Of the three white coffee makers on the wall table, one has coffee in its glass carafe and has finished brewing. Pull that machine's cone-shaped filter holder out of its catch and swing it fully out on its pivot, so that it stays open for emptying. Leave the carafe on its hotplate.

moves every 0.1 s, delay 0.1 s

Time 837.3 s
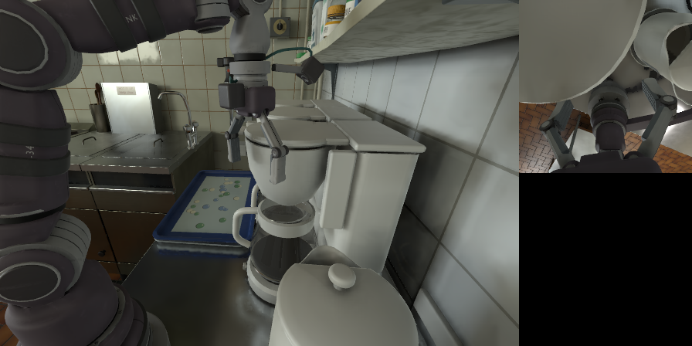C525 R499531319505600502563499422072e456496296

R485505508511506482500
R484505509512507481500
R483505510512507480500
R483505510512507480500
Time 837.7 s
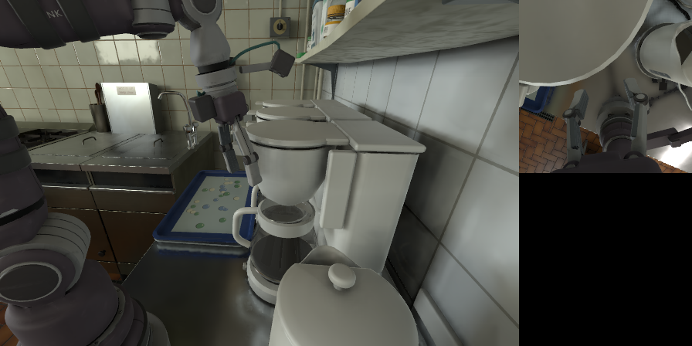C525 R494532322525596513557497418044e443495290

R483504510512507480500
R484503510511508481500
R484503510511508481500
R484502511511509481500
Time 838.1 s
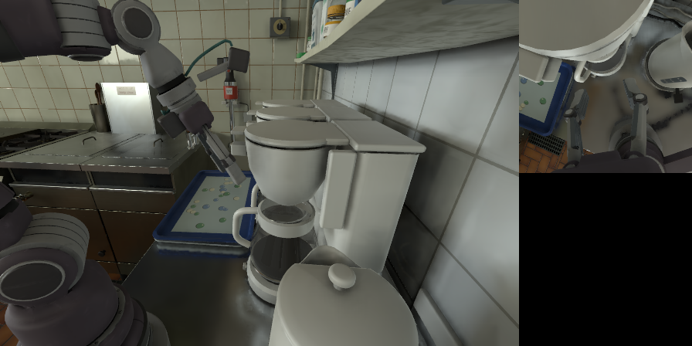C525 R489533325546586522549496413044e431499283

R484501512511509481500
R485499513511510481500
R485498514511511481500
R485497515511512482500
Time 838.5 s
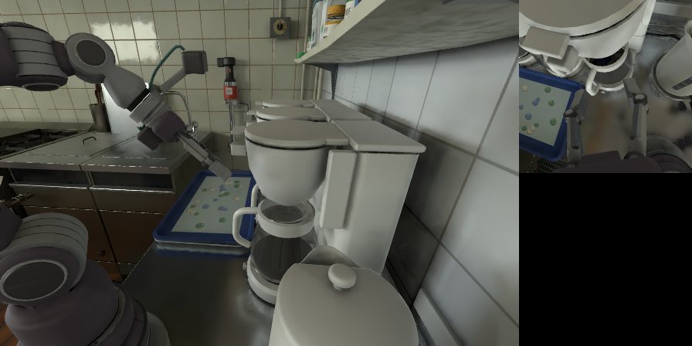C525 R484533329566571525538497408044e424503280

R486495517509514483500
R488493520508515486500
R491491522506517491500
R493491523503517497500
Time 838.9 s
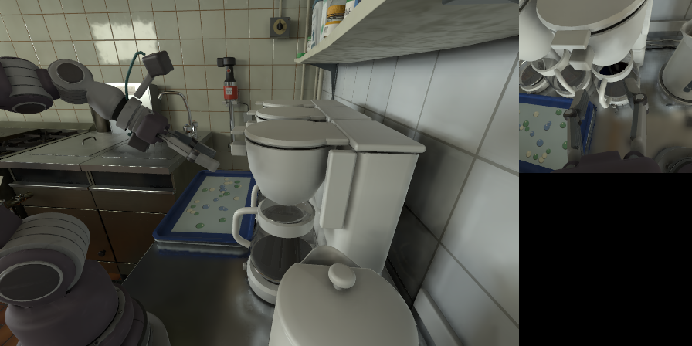C525 R480531335580557519522501403044e420504285

R497492521501516503500
R499494518499513507500
R501496514498510508500
R502497510498507508500
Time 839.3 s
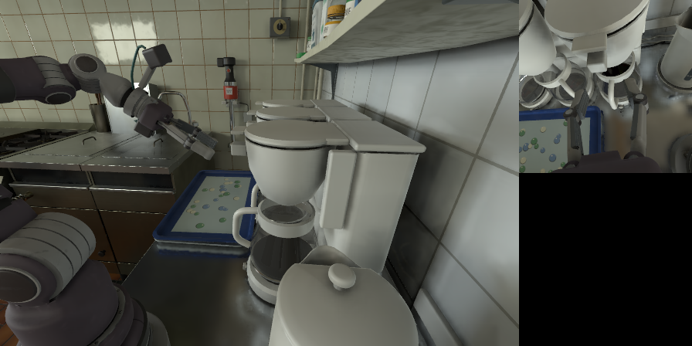C525 R479529341580560506506501400044e420504297

R502498506498505506500
hold
hold
hold
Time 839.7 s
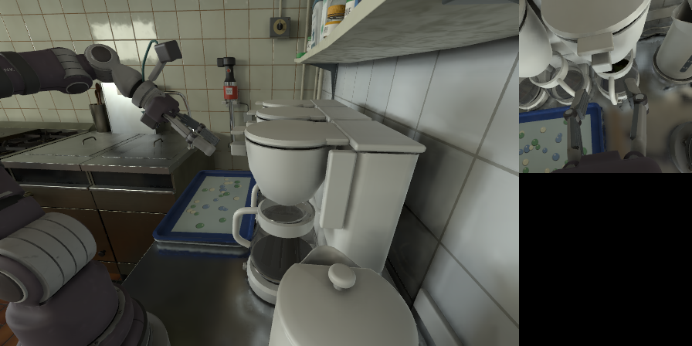C525 R479528343576564501502500400044e422504301

hold
hold
R510502500
R519503500
R525504499
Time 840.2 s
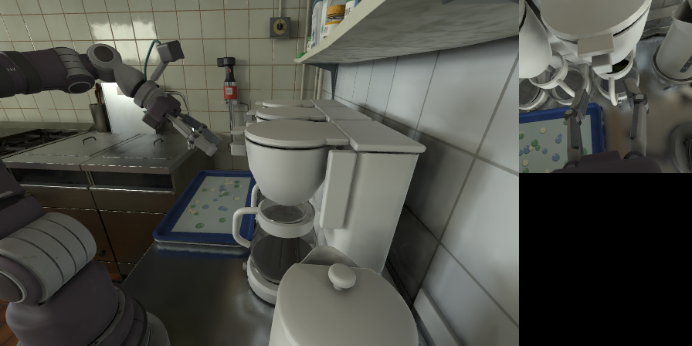C525 R482529343576564501502500400044e423503301

R524504499
R519503499
R513502499500500500478
R508501500
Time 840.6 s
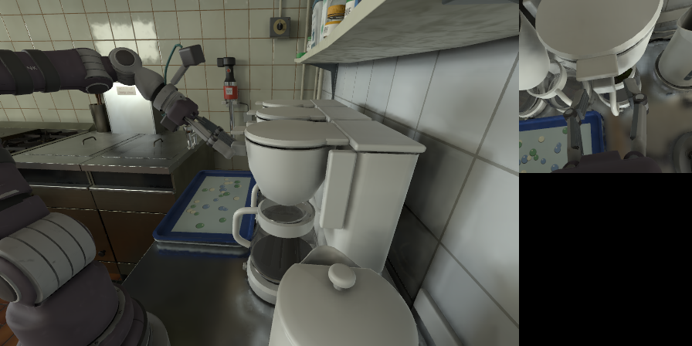C525 R488530342576565501502500400044e426502303

R504501500
R502501500
hold
hold
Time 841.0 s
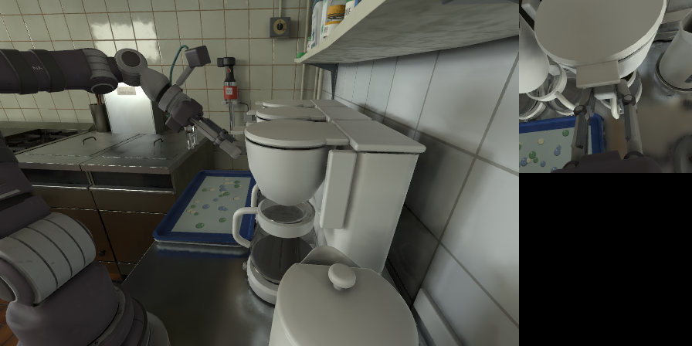C525 R489530342576565501502500400025e426502303

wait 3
R499500497500498500500
R497500495500496500500
R495500491500494500500
R494500488499492501500
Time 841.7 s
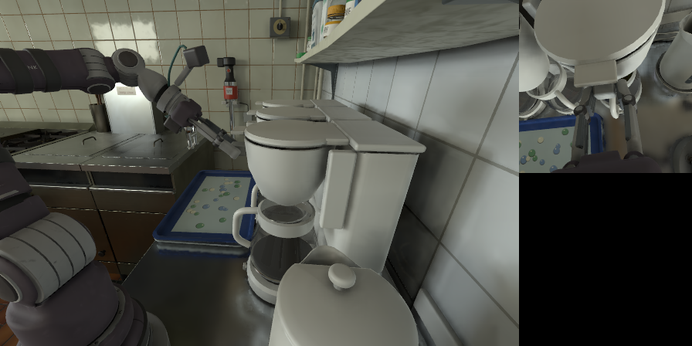C525 R489530341576565504505500400025e426501301

R493500484498489503500
R492499480498487506503
R492499476497485509500
R492500473496483511500
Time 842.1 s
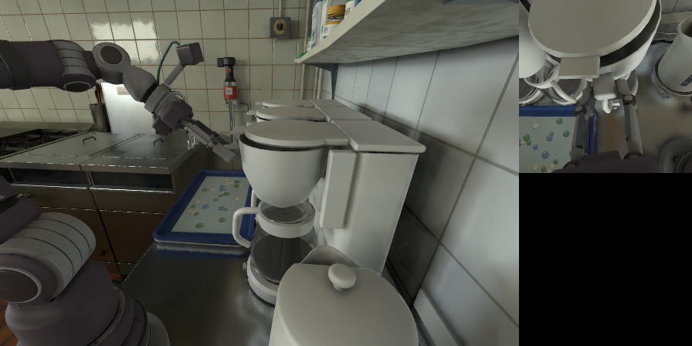C525 R486530335572568512518499402028e425501291

R492501470495481513500
R493501469494481515500
R495500468493481515500
R498500468492481515500
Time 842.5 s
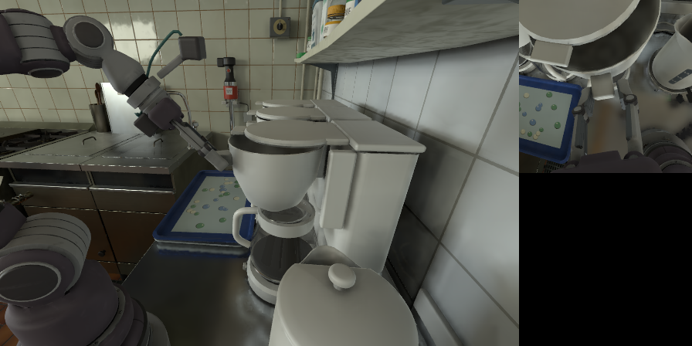C525 R484530326557579521538497408028e425502282

R500499468491481515500
R502499468490481515500
R504499468489481514500
R506499469488482514500
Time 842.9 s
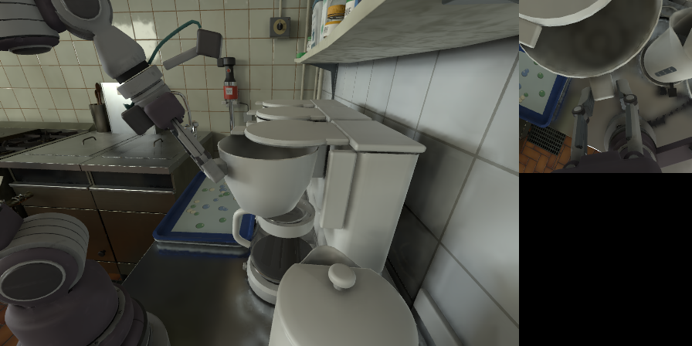C525 R484530316539589523558496418028e428501280

R508500469487482513500
R510500470486482512500
R512500470486481511500
R514500470486481510500
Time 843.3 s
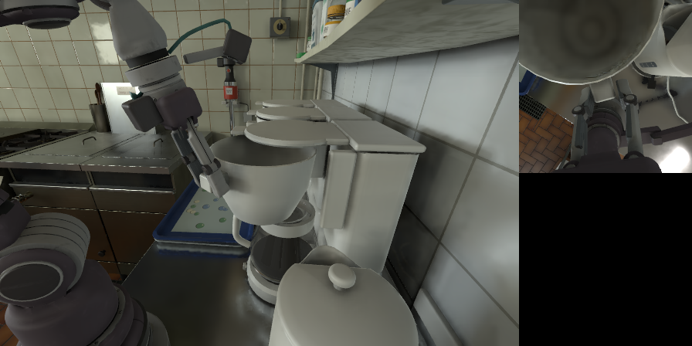C525 R487529307522596516573494432028e434498284

R516500471486480509500
R519500471486480508500
R521500472486479506500
R524500472487479505500
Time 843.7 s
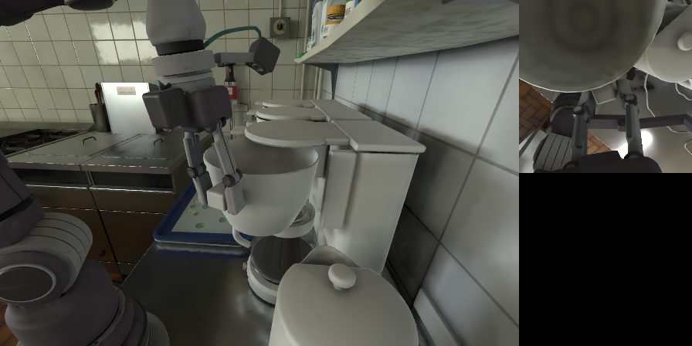C525 R493530298511599505587493451028e442495289

R527500473488478503500
R529500475489477502500
R528499479492478500500
R525499482495481500500
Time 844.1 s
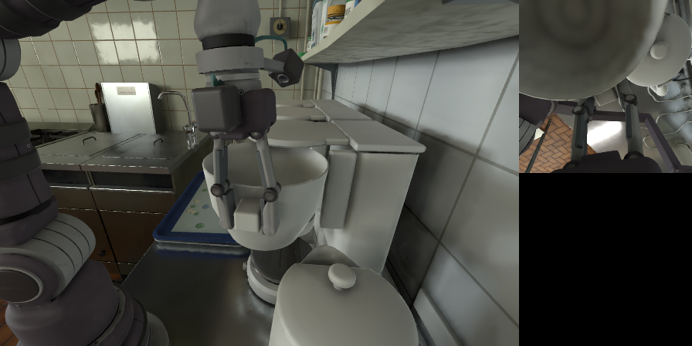C525 R501530290508600495596491475028e453495291

R521499487497485499500
R517499490499488499500
R513499493499491499500
R509499496500494499500
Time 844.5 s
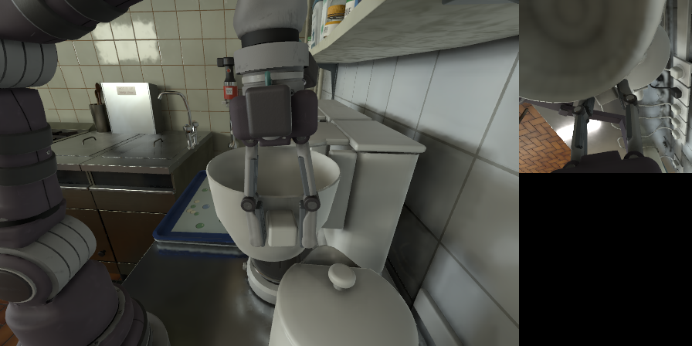C525 R507530286509599494599490489028e458496291

hold
R503500499
hold
hold
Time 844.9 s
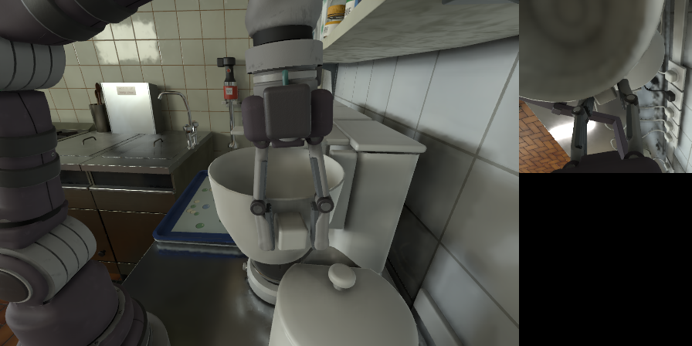C525 R508529286510599494599490493029e459496291

hold
R501499498500500500515
R501497495
R498494490499500499500
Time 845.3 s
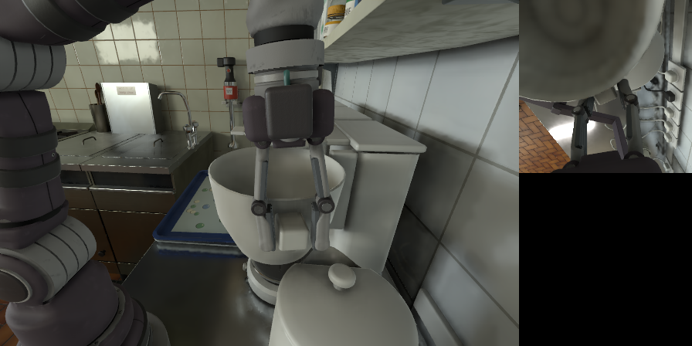C525 R508529285509599495599490493031e459497290

R493489486498501498500
R484483481497501497500
R475477478497502495500
R465473477496502494500
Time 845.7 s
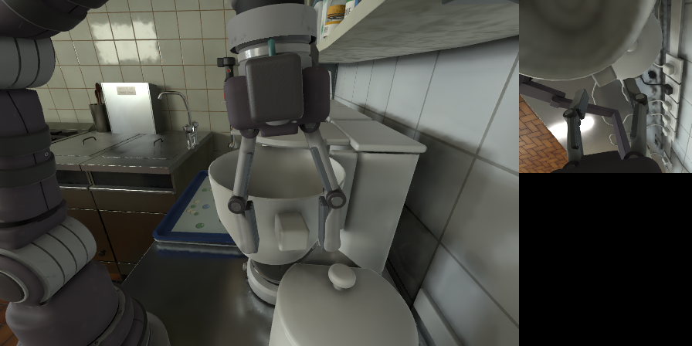C525 R505525280512599492599487492044e455496290

R461472479495502494500
R465477484495502495500
R473483489496502496500
R483490494
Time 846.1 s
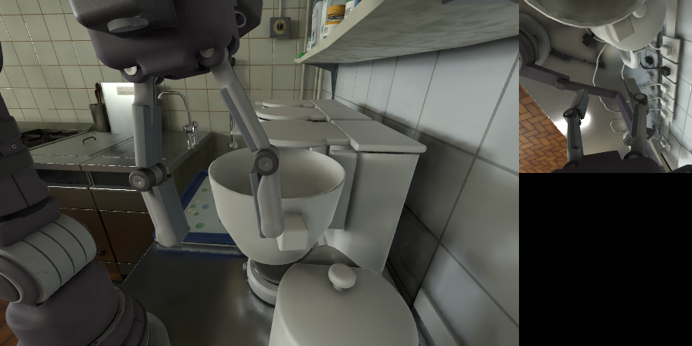C525 R494517274519597487598480491044e446495291

hold
hold
hold
hold
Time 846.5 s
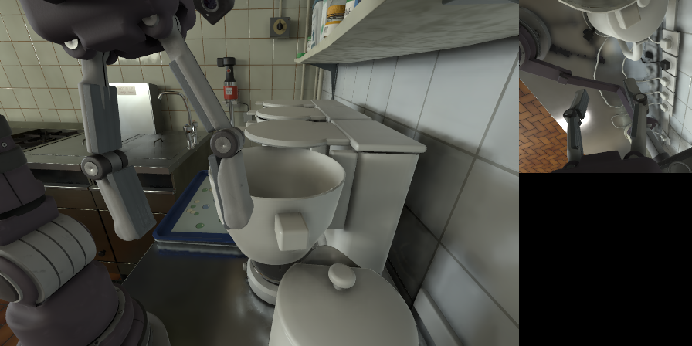C525 R492516273519597486597479490044e444495291

hold
hold
hold
hold
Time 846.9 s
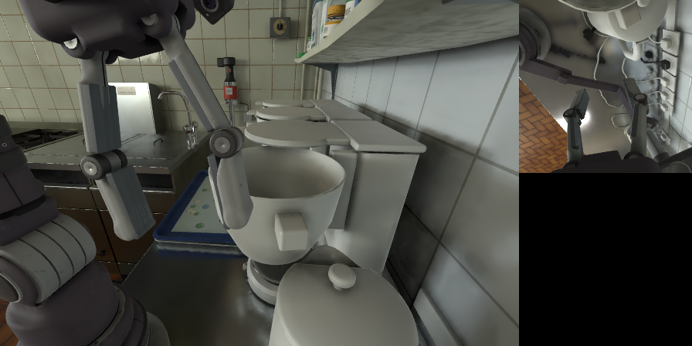C525 R492516273519597486597479490044e444495291

hold
hold
hold
hold
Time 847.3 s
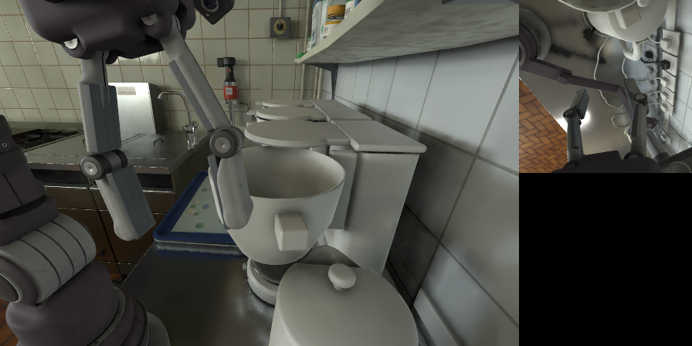C525 R492516273519597486597479490044e444495291

done
